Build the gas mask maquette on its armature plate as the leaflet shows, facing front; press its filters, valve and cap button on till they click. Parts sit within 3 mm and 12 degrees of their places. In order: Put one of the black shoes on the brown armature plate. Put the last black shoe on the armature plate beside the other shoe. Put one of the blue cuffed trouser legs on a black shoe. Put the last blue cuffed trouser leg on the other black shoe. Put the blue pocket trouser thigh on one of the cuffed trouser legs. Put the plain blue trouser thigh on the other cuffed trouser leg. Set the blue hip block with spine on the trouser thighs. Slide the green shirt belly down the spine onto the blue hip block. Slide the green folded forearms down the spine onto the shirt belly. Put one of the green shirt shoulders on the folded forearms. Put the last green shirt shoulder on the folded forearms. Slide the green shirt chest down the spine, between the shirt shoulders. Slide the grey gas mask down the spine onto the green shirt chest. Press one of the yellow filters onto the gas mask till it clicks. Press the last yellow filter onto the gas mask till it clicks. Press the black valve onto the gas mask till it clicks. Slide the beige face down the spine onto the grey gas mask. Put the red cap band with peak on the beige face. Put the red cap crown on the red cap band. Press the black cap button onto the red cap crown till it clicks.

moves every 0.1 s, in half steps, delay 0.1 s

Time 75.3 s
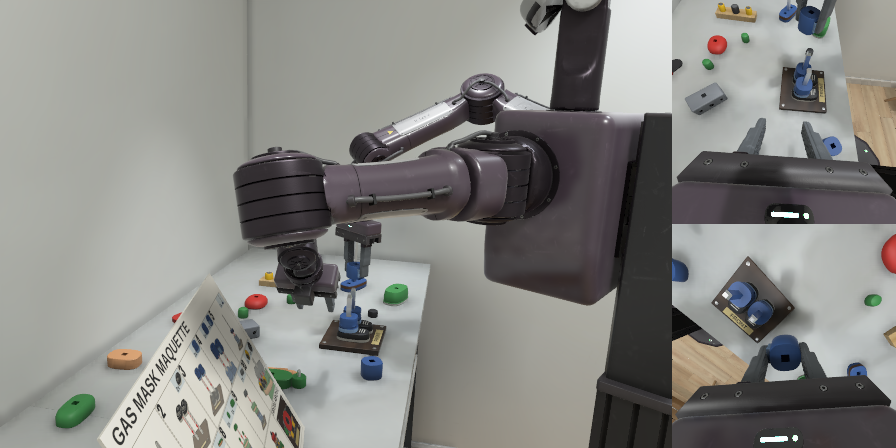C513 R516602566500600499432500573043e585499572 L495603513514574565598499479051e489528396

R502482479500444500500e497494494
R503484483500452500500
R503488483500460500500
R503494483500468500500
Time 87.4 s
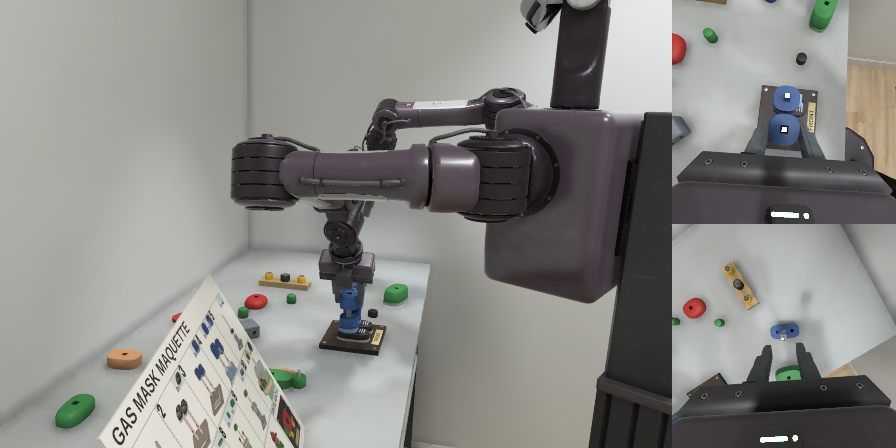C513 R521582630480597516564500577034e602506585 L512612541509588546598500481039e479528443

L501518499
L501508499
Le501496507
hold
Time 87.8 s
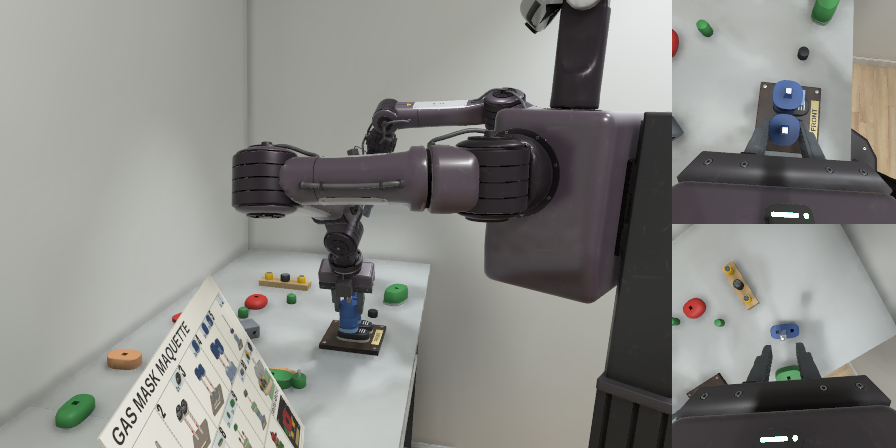C513 R521582630480597516564500577034e602506585 L512616541509588546598500481039e479531443

hold
L501500499500500500511
hold
hold
hold
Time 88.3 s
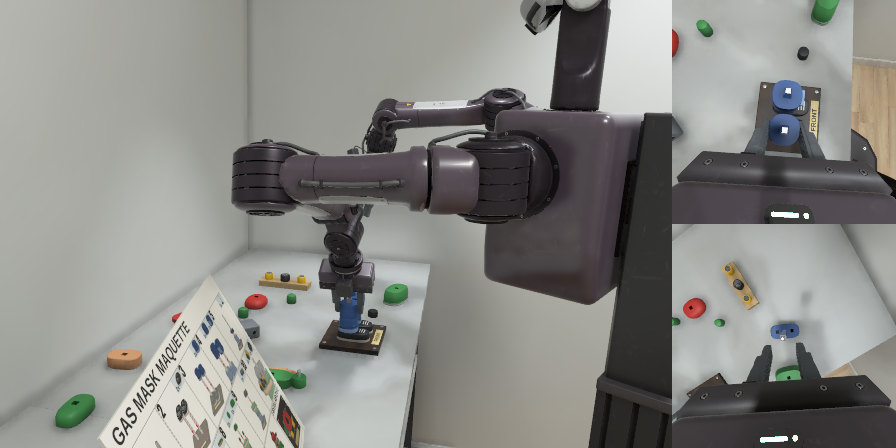C513 R521582630480597516564500577034e602506585 L512616541509588546598500481039e479530444

hold
hold
hold
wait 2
R499524501 L498476486500498500500
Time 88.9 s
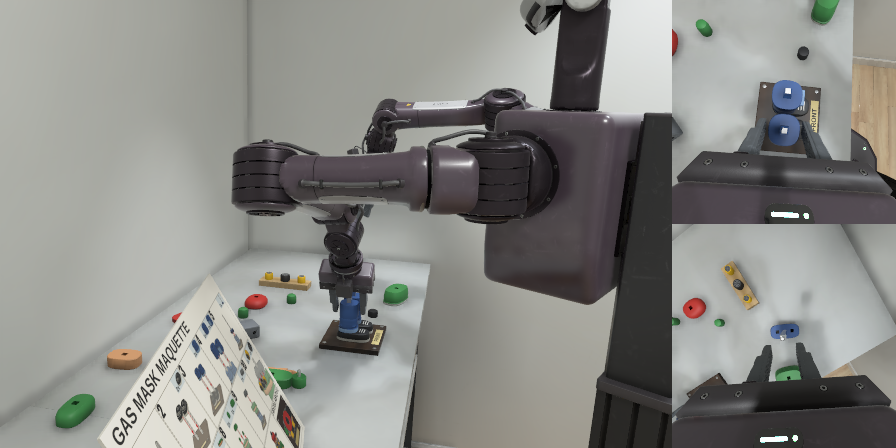C513 R521582630480597516564500577034e602506585 L512616542509588546598500481050e479530444

R496550504 L493458471499494501500
R493560504501498499500 L479466457493478498500
R491554505 L467482446489460497528
R491544505 L460496442487448495500
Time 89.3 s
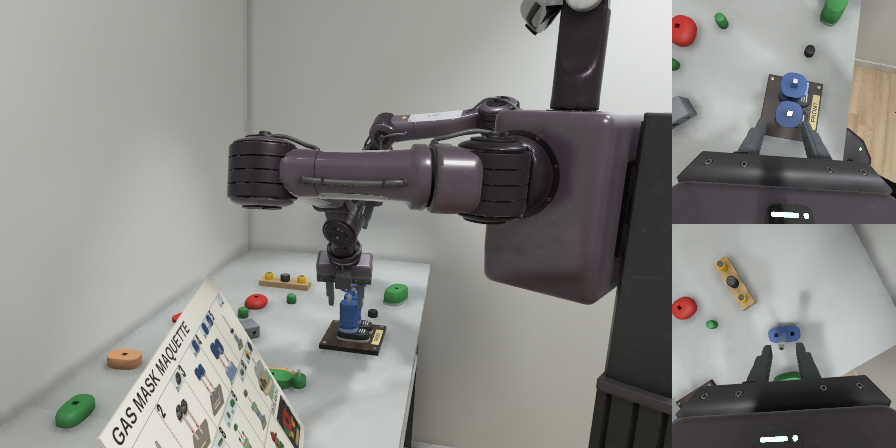C513 R519593631480597516563500577034e599511585 L509610535504590544600499493050e479527438

R496532504501500501466 L457506442486440497500
R499518501 L457510442487438498500
R501508499e490508495 L457512442490438501500e500496492
R503502497 L457512442494438503500e497498491
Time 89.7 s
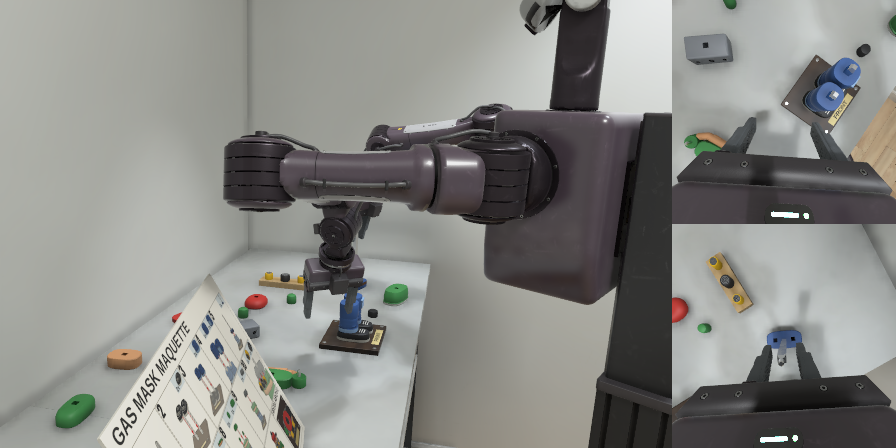C513 R518599633480597517563500577034e596515585 L499611522489593534593497537078e479526433

R503498497 L457512442496436504500e499502496
L457512442497436506500e500504494
Re487506495 L458512443500438506500e502506496
L458512446503442509500e497506497
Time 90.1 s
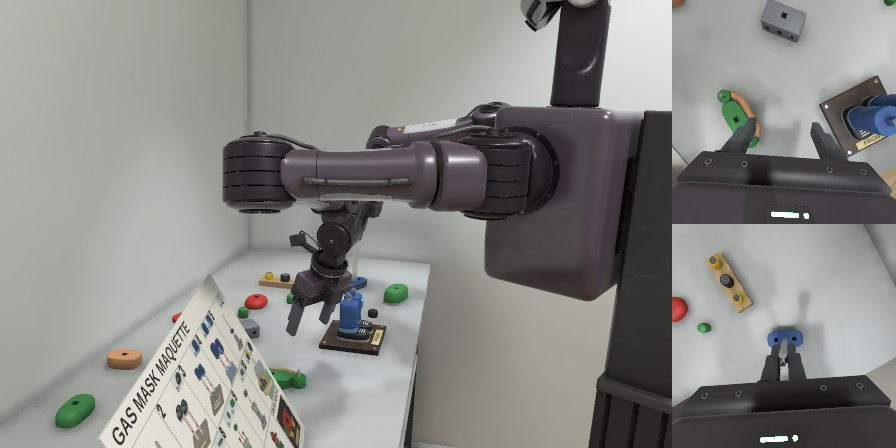C513 R518599632480597517563500577009e596514585 L489614509473594522565501576078e479526430

L461510449504446510500e497498503
L468506456505452509500e497478511
L475510461504460507500e498474518
L477516467504468507500e498490513
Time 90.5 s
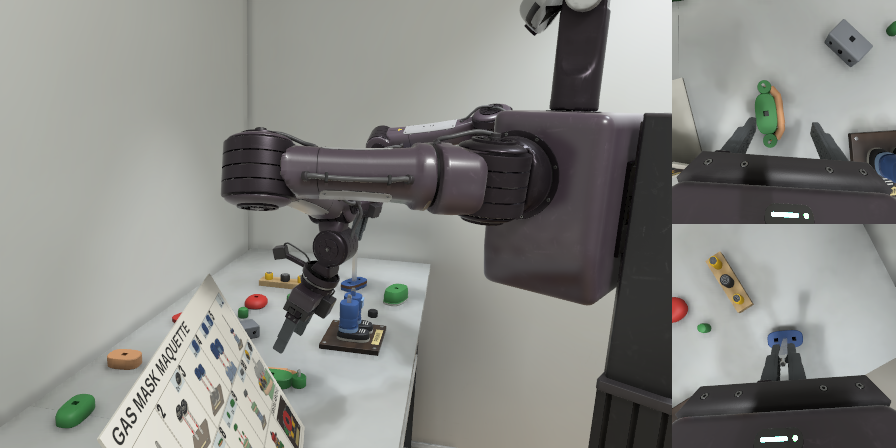C513 R518599632480597517563500577009e596515585 L481616499460591512531501595078e479525430

L483522475504474507500
L492528486501484504500
L499528493
L501516499
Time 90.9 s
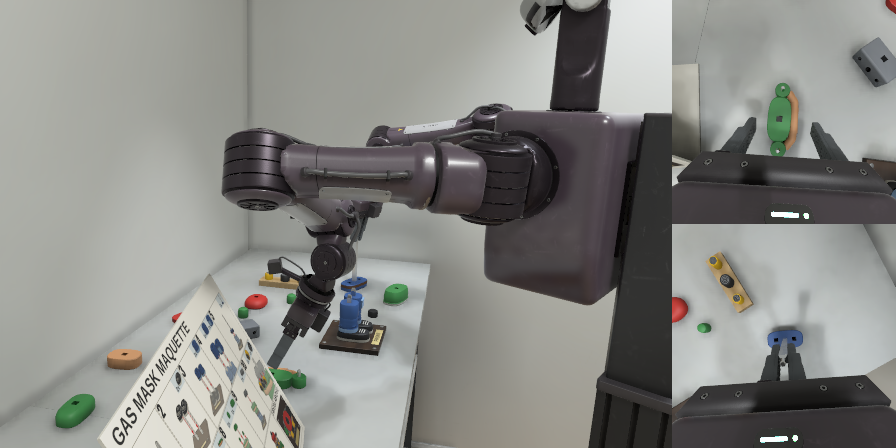C513 R518599632480597517563500577009e596515585 L478622495455589507515500599078e479525432

hold
hold
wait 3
R502498496
hold
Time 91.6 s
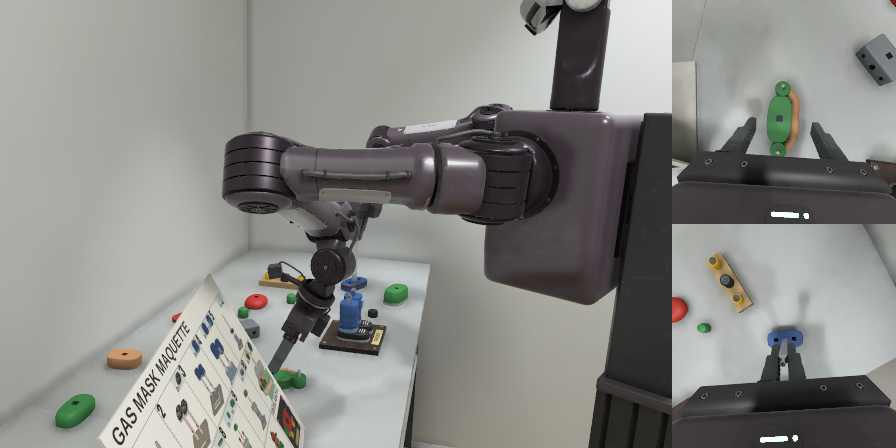C513 R518599632480597517563500577009e596515585 L478623495455589507515500599078e479526432

hold
hold
R505474493
R505448482
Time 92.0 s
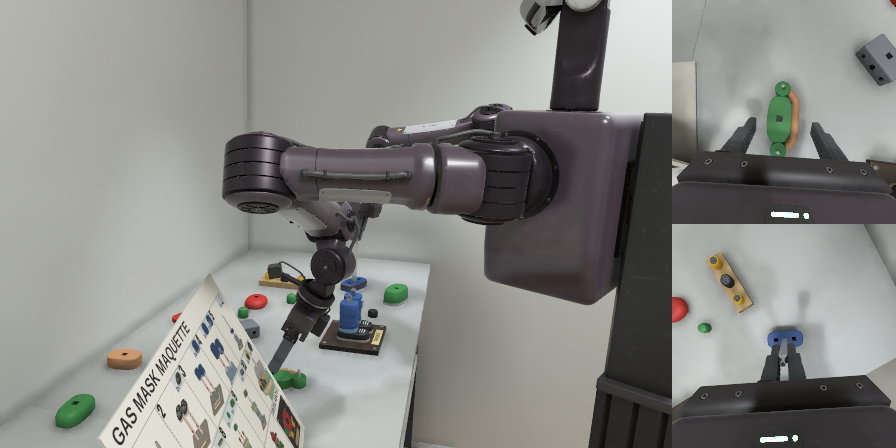C513 R518599632480597517563500577009e596515585 L478623495455589507515500599078e479526432

R507436455500498500500
R511436424
R513434406500496500500
R514434397499494499500
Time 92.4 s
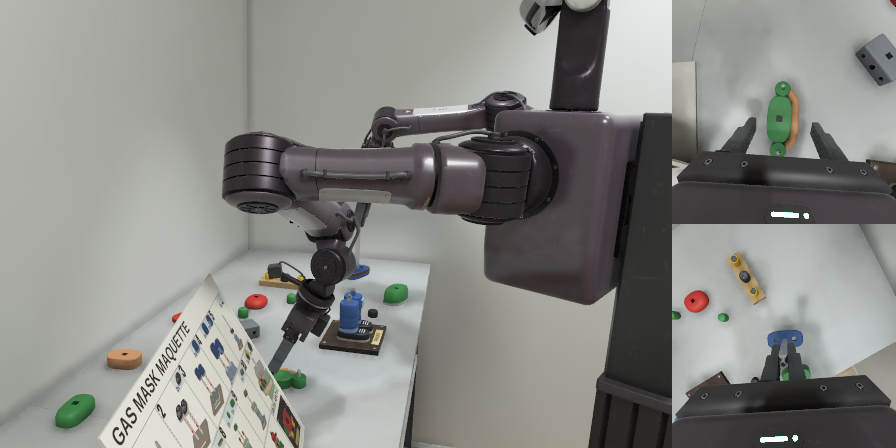C513 R519585620480596517562499578009e603508586 L478623495455589507515500599078e479526432

R513438393499494499500e520458492
R511442389499492499500e513450485
R513448384499488499500e511444479
R513454382499484499500e508450479
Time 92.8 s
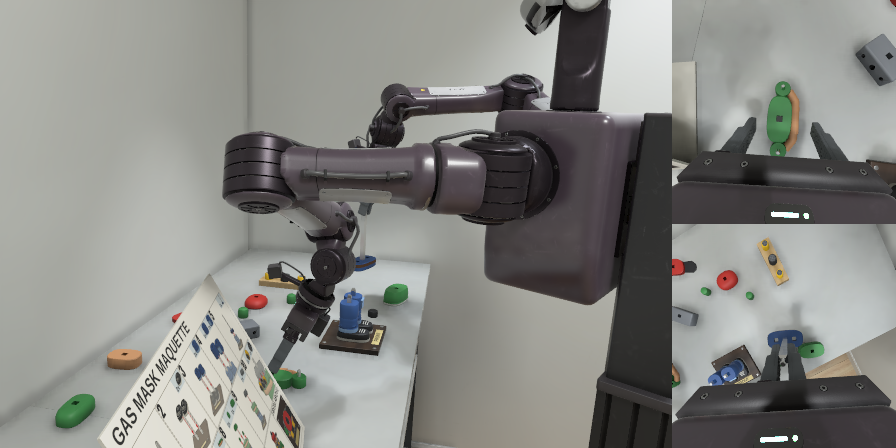C513 R521572597479596516558499582009e610498585 L478623495455589507515500599078e479526432

R514460380497480500500e504456477
R513466379497478500500e501456475
R513476382499476499500e495466477
R513482387499474499500e489478483
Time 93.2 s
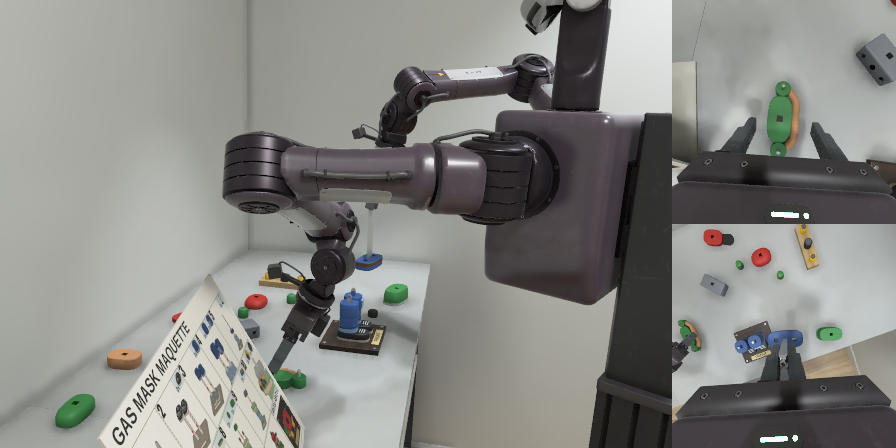C513 R524564571477597512545500590009e612487580 L478623495455589507515500599078e479526432

R511486400500474500500
R509488413500476500500
R507494425499480501500
R504498439499484501500
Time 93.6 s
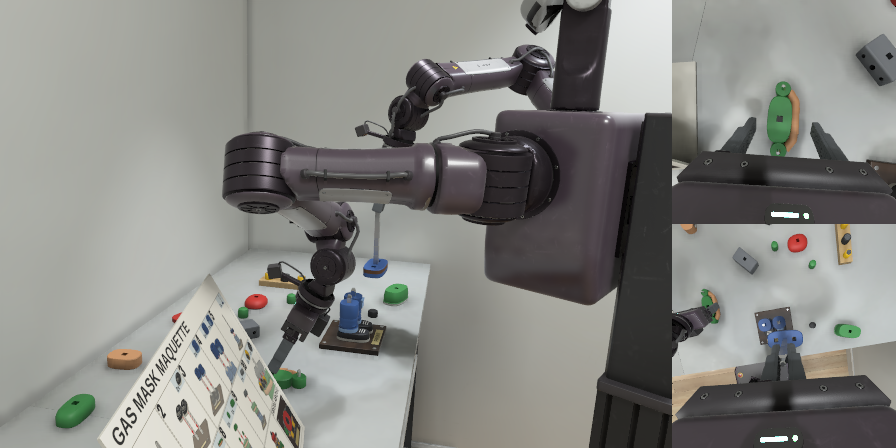C513 R526562550476597508527499596009e610483577 L478623495455589507515500599078e479526432

R494506462500490500500
R488512484500494500500
R490510495
hold
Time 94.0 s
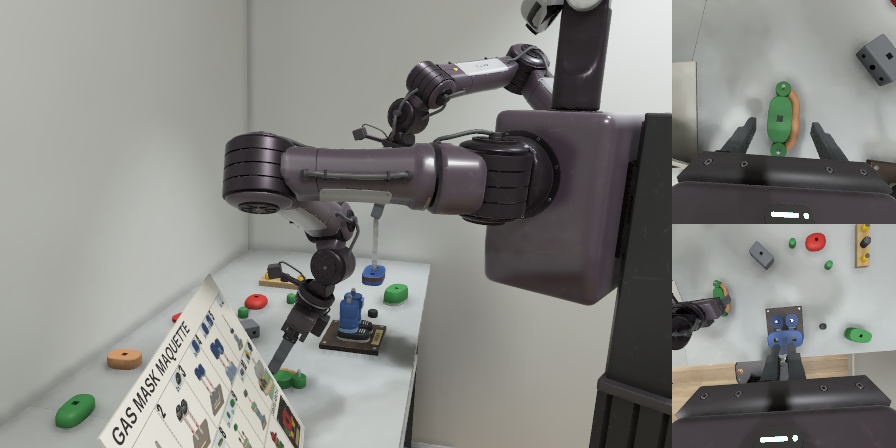C513 R524564543475597506520500598009e606483575 L478623495455589507515500599078e479526432

hold
hold
hold
hold
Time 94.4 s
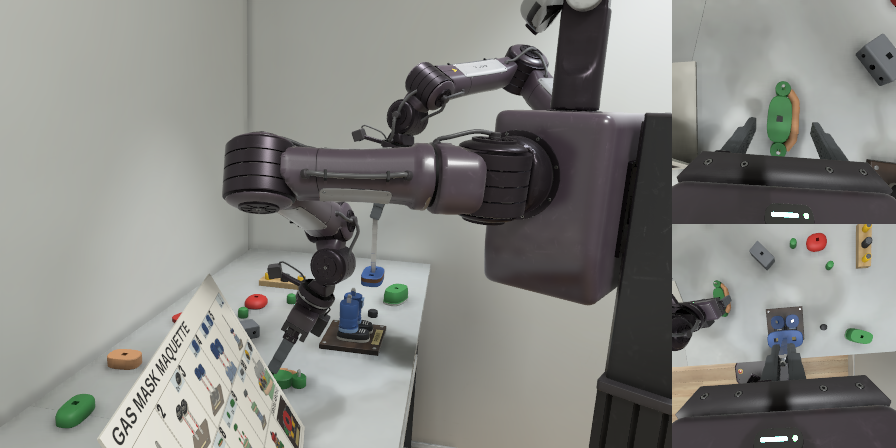C513 R524564543475597506520500598009e606483575 L478623495455589507515500599078e479526432

R501498501
R503498503
hold
R503498500
hold
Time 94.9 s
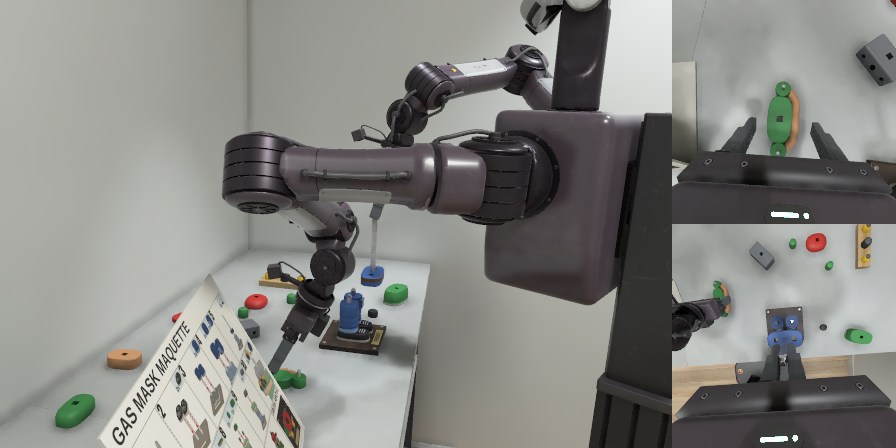C513 R524564544475597506520500598009e606483575 L478623495455589507515500599078e479526432

hold
R483508505
R464516509
R454524510
R457526510501498501500
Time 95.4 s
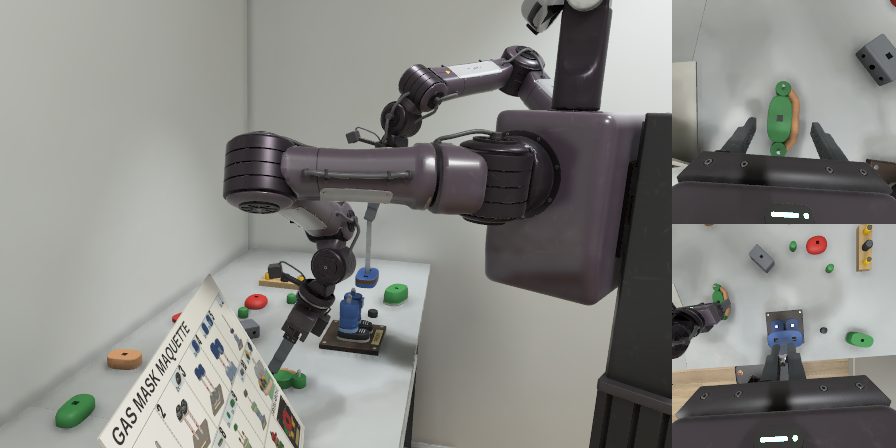C513 R520566544475597505520500598009e602484574 L478623495455589507515500599078e479526432

R473530506
R491534503e482512498
R501528501
R504520499
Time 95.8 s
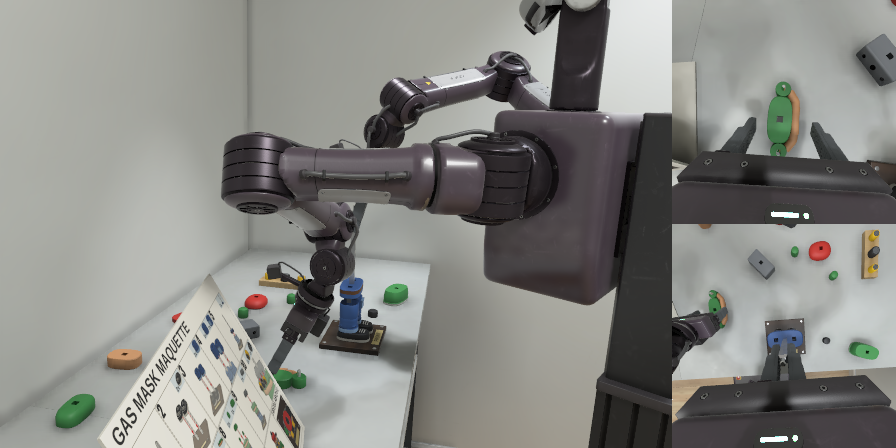C513 R513573546475597506520499598009e596487573 L478623495455589507515500599078e479526432

R503510500500500500500
hold
hold
hold
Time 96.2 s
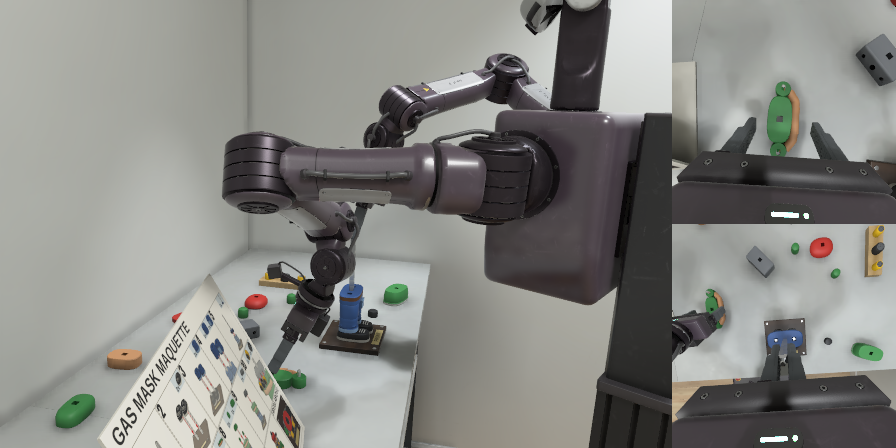C513 R513576546475597505520500598009e595488573 L478623495455589507515500599078e479526432

R504498499500500500510
R503498500500500500508
hold
hold
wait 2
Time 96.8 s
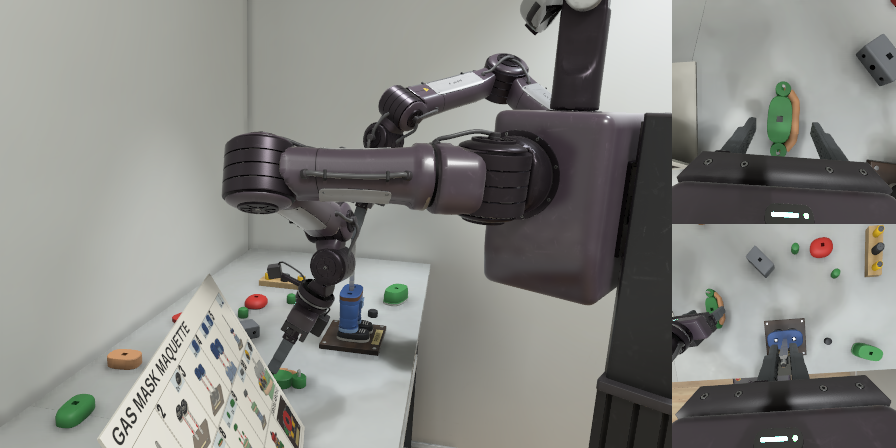C513 R513576546475597506520499598017e595488573 L478623495455589507515500599078e479526432

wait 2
R509476497
R516450496500498500500
R521430494497490503500
R523426492493478504500
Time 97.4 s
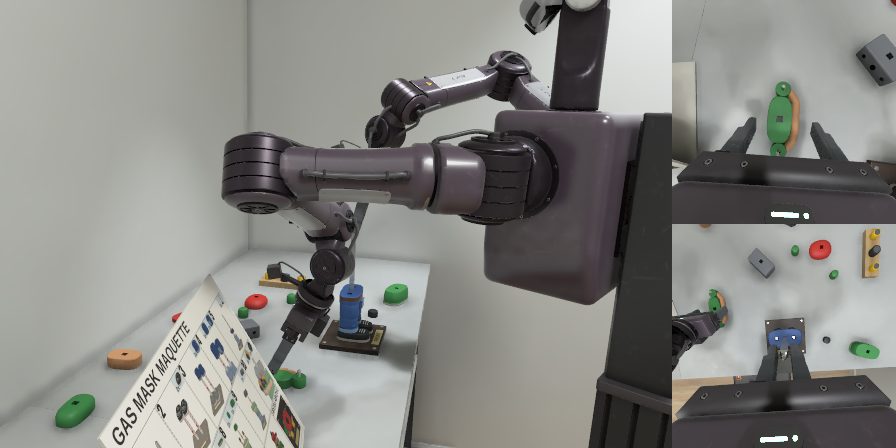C513 R514570546475597505519499598017e598486573 L478623495455589507515500599078e479526432

R517448495487460507500
R513482502484446509500
R520520530484442512500
R530546559485446516540e568548546
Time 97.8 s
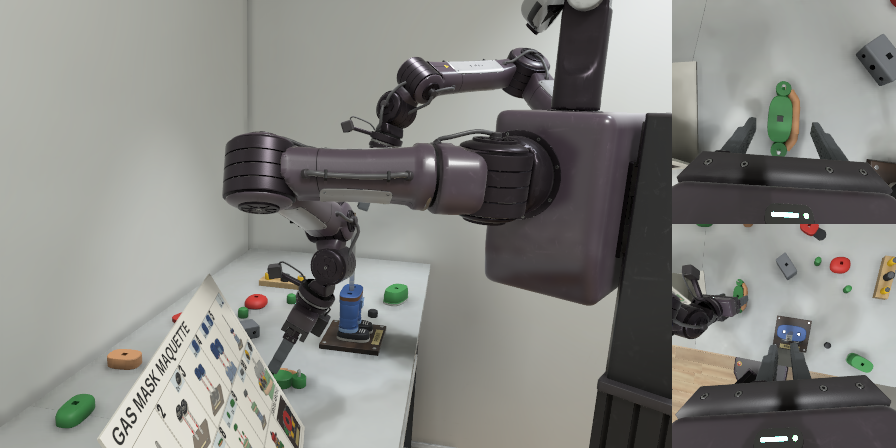C513 R517560545471595490491508599017e608486578 L478623494455589507515500599078e479526432

R540560575487454518540
R542564581490462515540
R542566584492468515540
R542564584492470515540
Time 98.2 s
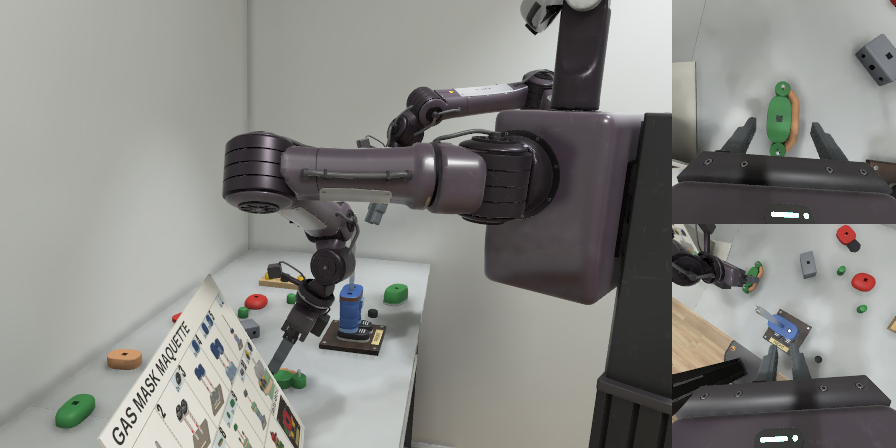C513 R525572560467589469455514588017e623497587 L478623495455589507515500599078e479526432

R542564584494474514540
R539564584495476513534
R541564585495476513500e502542511
R541564585495476515500e498550513
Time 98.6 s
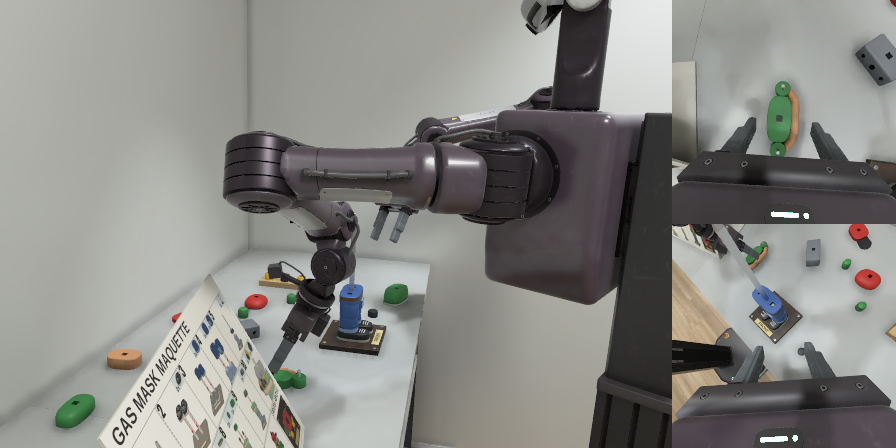C513 R533586579465584457437513576057e631506590 L478623495455589507515500599078e479526432

R541564582495478515500
R541562582495478515500
R538560576495480515500
R534556572497482514500
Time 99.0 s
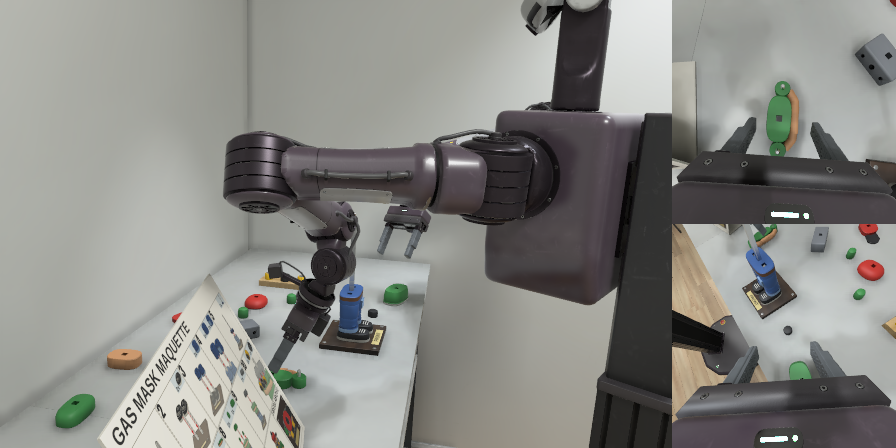C513 R542601598465577448423508564074e628514592 L478623495455589507515500599078e479526432

R530550562498484513500
R526544552497486511500
R521542540497490508500
R515540527500494506500
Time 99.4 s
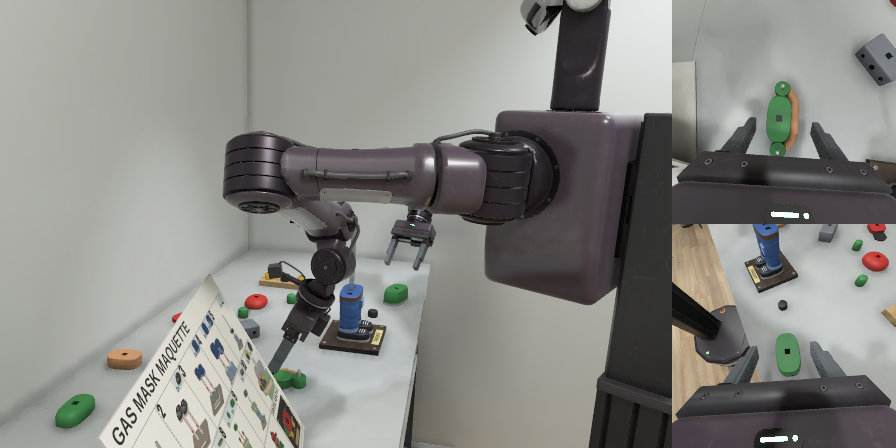C513 R549613612464572440415502553074e619522592 L478623495455589507515500599078e479526432

R508536512
R504528502
R501516499
R500504497500500500500
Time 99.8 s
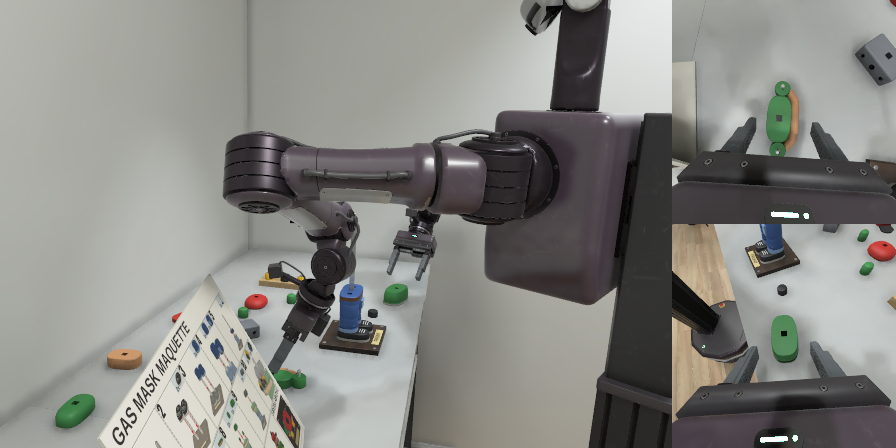C513 R551621617464571439414500551074e614530592 L478623495455589507515500599078e479526432

hold
hold
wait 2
R502496496
R500496494
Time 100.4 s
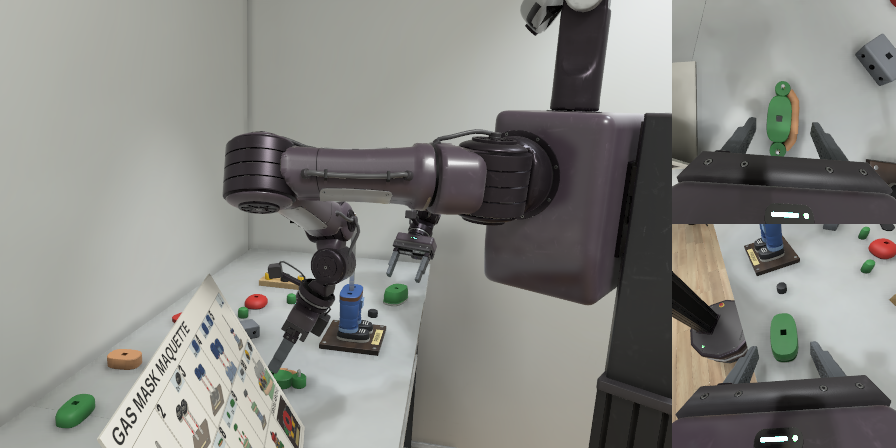C513 R551622617464571439414500551074e613531591 L478623495455589507515500599078e479526432

hold
hold
hold
R495512483
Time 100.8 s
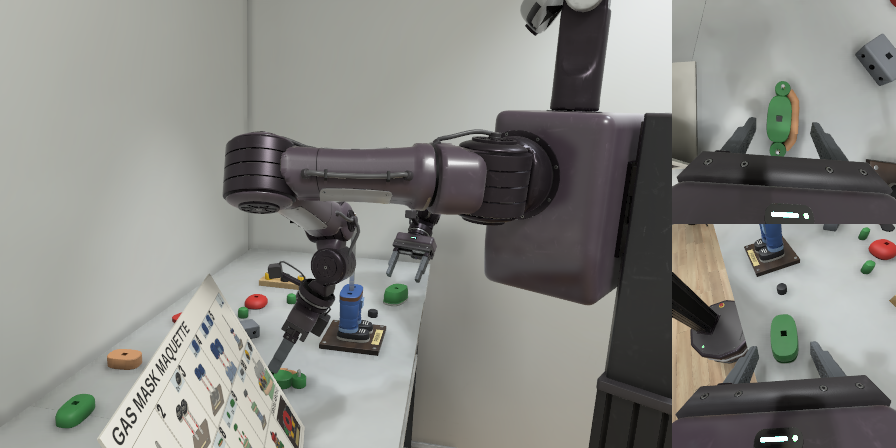C513 R550621616464571439414500551074e614531591 L478623495455589507515500599078e479526432

R487528468501502501500
R483536464
R484532468500502500500
R485526473
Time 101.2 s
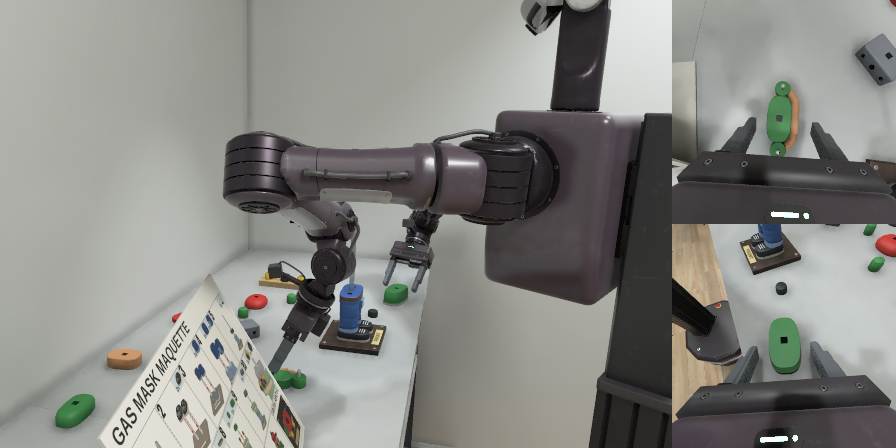C513 R547628611463571439414500551074e614533591 L478623495455589507515500599078e479526432

R489520480500500500460
R495510486500500500460
R499504493500500500460
hold
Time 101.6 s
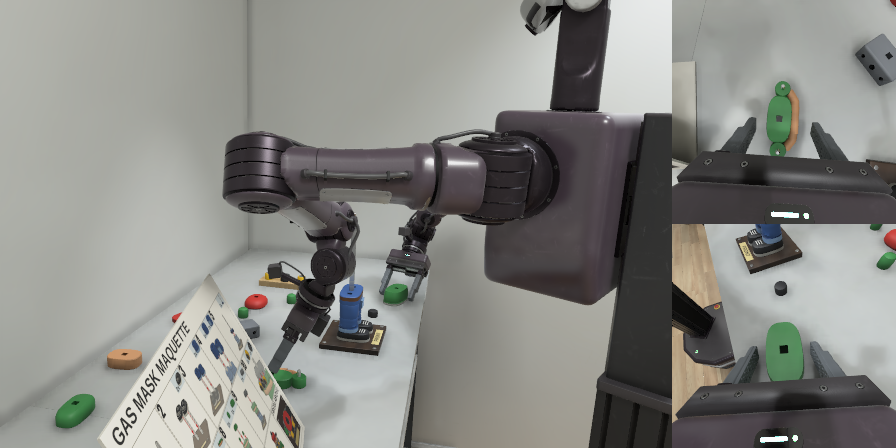C513 R545632607463570439414500552074e613536591 L478623495455589507515500599078e479526432

hold
R500496497501500501460
R500496497501500501490
R501498499500500500490
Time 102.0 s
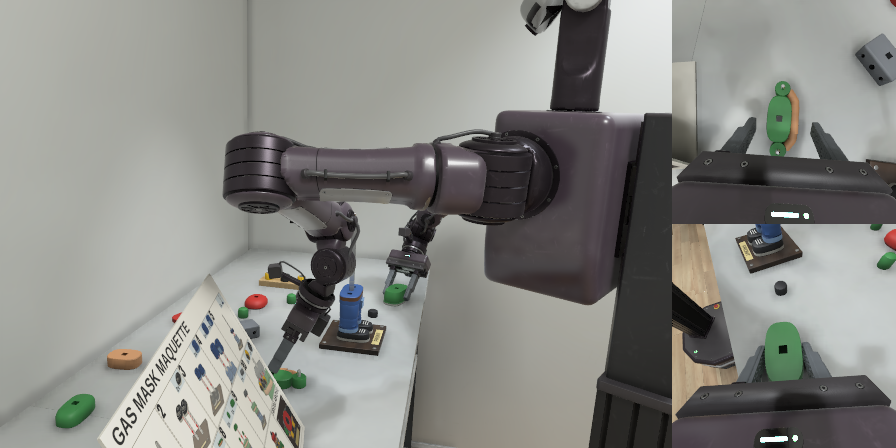C513 R545632607463571439414500552051e614536591 L478623495455589507515500599078e479526432

R503498497500500500490
hold
hold
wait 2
R500474494
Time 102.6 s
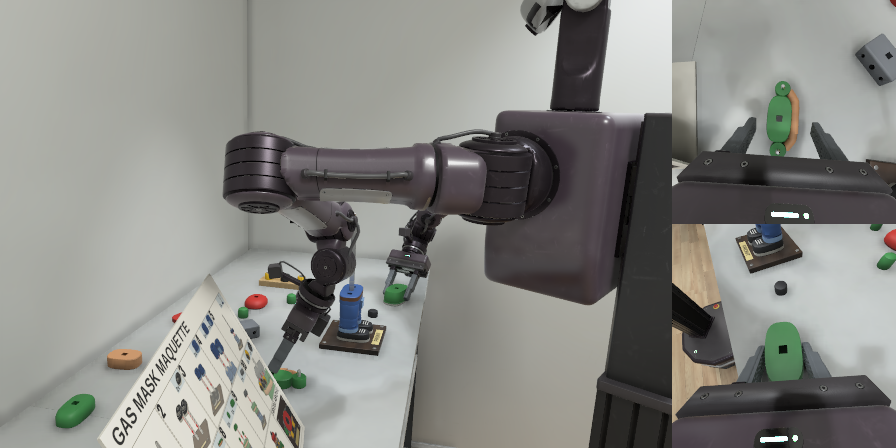C513 R545632607463570439414500552051e614536591 L478623495455589507515500599078e479526432

R497448491
R488426481501496499500
R480416467501492499500
R472406455500488500500
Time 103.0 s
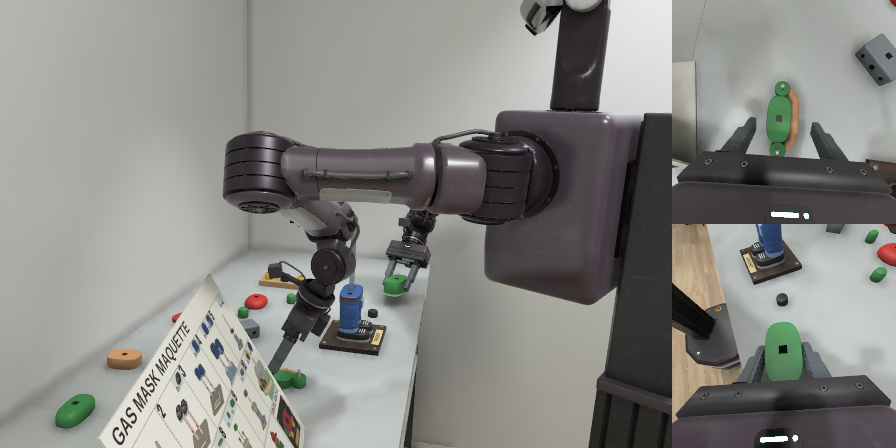C513 R544623605464571439414500551051e617528592 L478623495455589507515501599078e479526432

R468402448500488500500
R464400446500488500500
R464398446499486499500
R465398445499486499500
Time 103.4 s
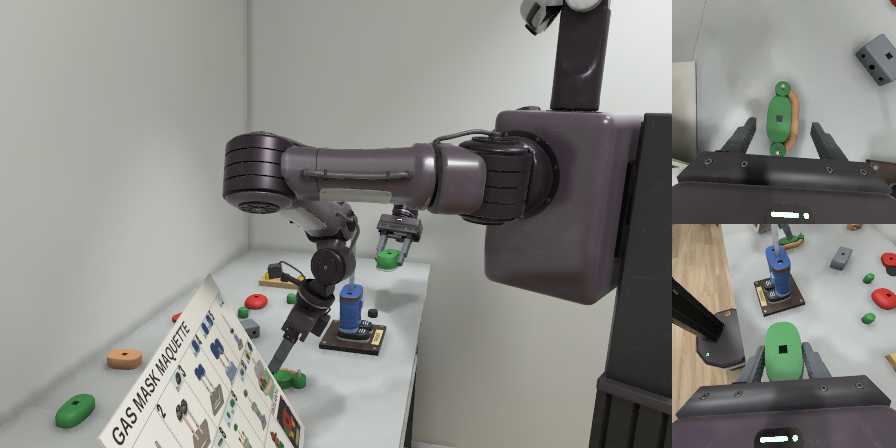C513 R537602595469571437410499543051e618515591 L478623495455589507515500599078e479526432

R465400445500486500500
R465402445499486501500
R467402446499488501500
R468406448500488500500
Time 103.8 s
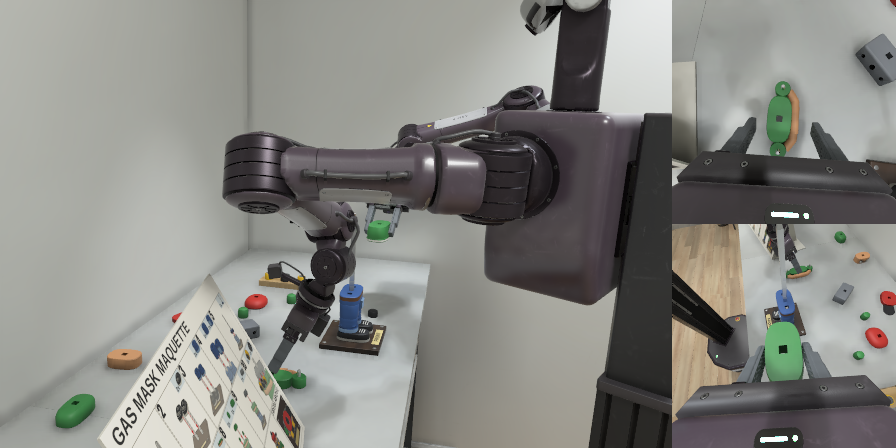C513 R529580583476571434406500533051e615504588 L478623495455589507515500599078e479526432

R471414454500488500500
R473424459497490500500
R477434461497492500500
R482446465500494500500
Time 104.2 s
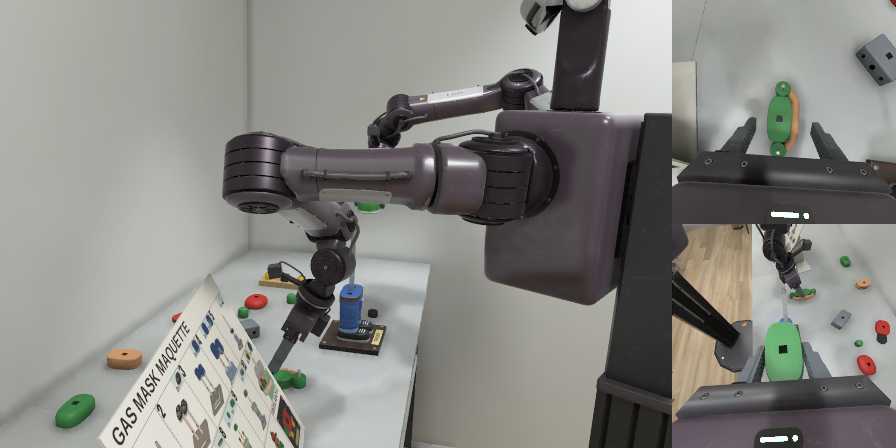C513 R522561573482571432403500525051e610495583 L478623495455589507515500599078e479526432

R484458468500494500500
R490482471
R495502477 L501498499
R499506487
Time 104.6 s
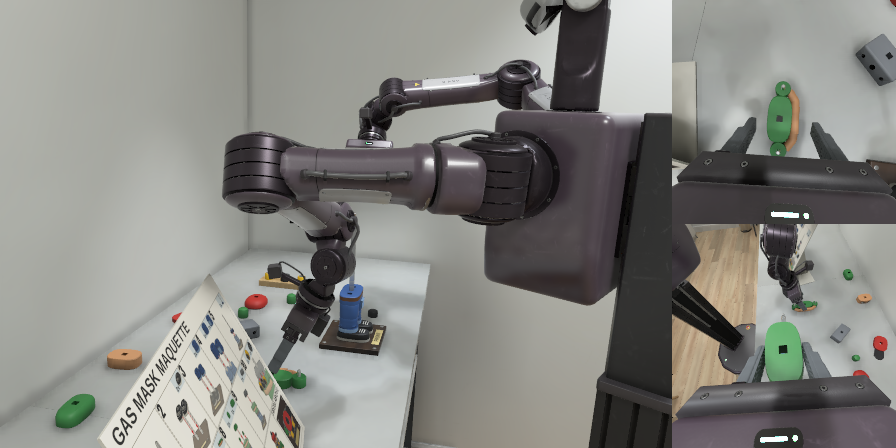C513 R518553566485571431402500521051e606491580 L478623495455589507515500599078e479526432

hold
hold
hold
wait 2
R504502499
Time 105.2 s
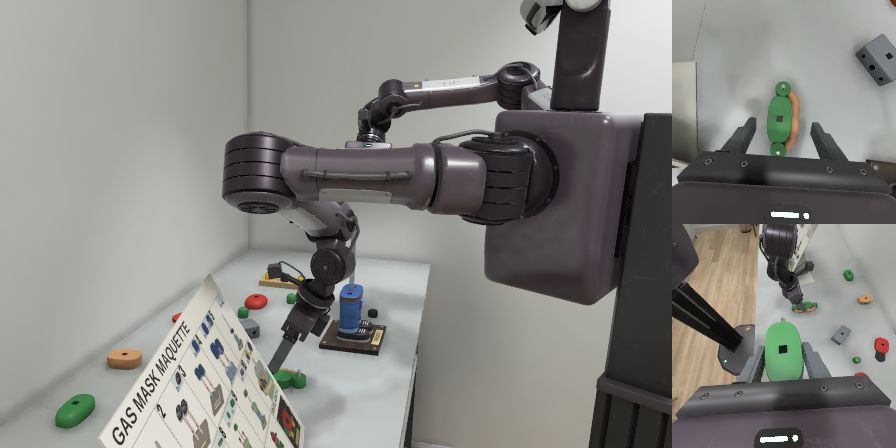C513 R517554565485571431402500521051e606492581 L478623495455589507515500599078e479526432

hold
R503500500
hold
hold
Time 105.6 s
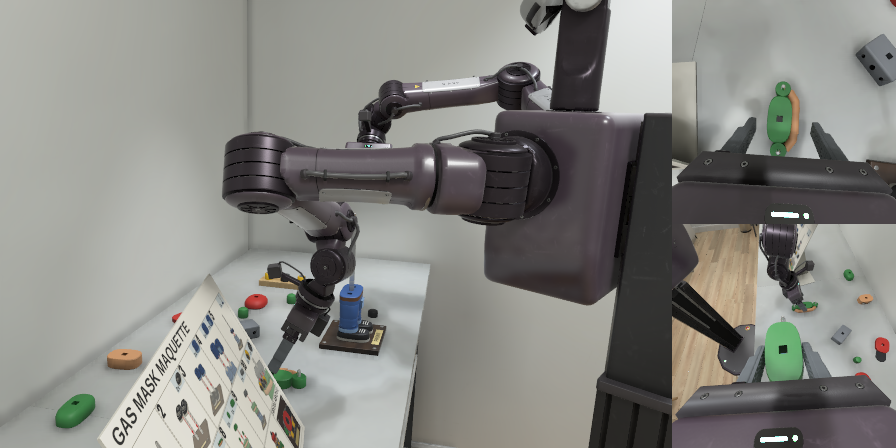C513 R518554565485571431402500521051e607492581 L478623495455589507515500599078e479526432

hold
R499500476501498501500
R495502453
R491502440
R488502434499500501500e488524508
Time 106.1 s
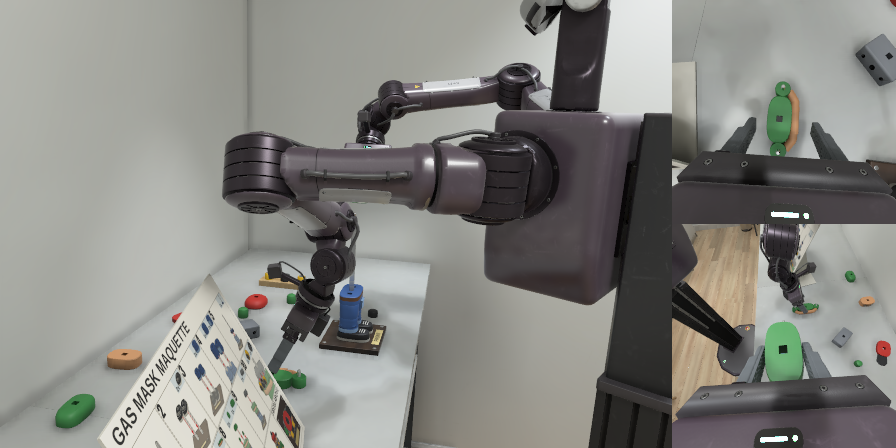C513 R517555560485571431402500521051e607493581 L478623495455589507515500599078e479526432

R488504434
R489508442
R494518462
R501528480
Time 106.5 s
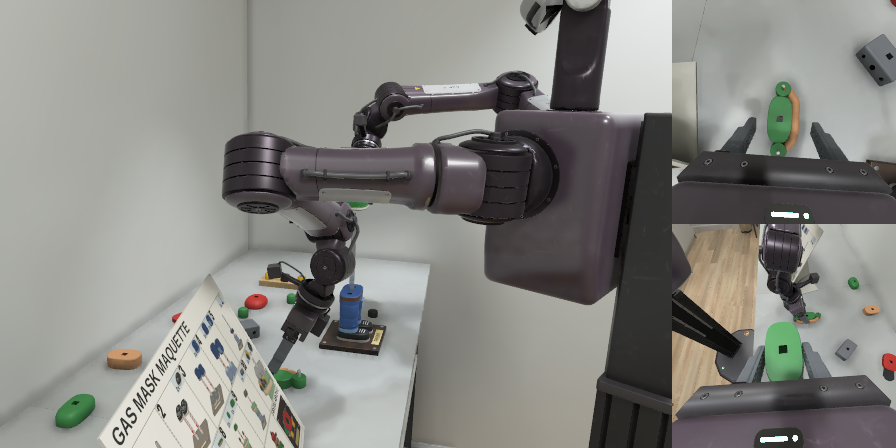C513 R514556547485571431402500521051e606497583 L478623495455589507515500599078e479526432

R502528493
R503522497
R503510500
hold
